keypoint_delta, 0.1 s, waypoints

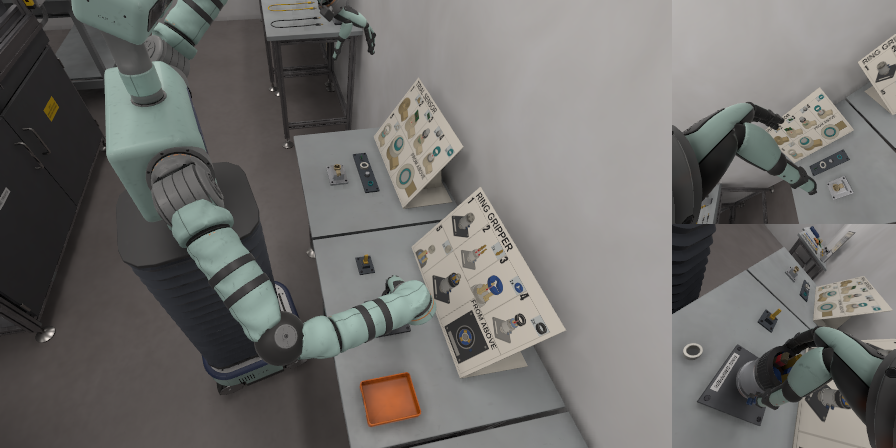R 164 849 425, 0 100 -2, 0 2 100, 68, tips 13 -1 105, 18 80 106, 3 80 106. L 52 415 876, 0 100 0, -92 0 -39, 81, tips 13 10 103, 18 -89 104, 3 -90 105. Base. Camera 960, 2 78 63, 100 -2 0

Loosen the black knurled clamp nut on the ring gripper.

R500500499460501513541498494t500500500i500500500m500499500 L501500501499501500499501500 B501500500
